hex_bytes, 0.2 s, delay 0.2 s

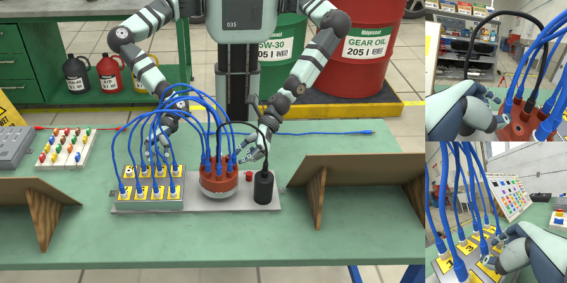R -184 767 867, 21 54 -81, -96 -6 -28, 14, tips 15 21 104, 13 58 105, 5 37 57, -8 35 51. L 62 717 824, -80 56 -21, -26 -1 96, 14, tips 15 -21 104, 13 -59 105, 5 -36 58, -8 -35 51. Base. Camera 856, -1 63 78, 100 2 0

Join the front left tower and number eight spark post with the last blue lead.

79372876B92B7686E1D438008008008008008008008008108007F980E67D88C6767E96E6858D52800800800800800800800800800800800800800800800
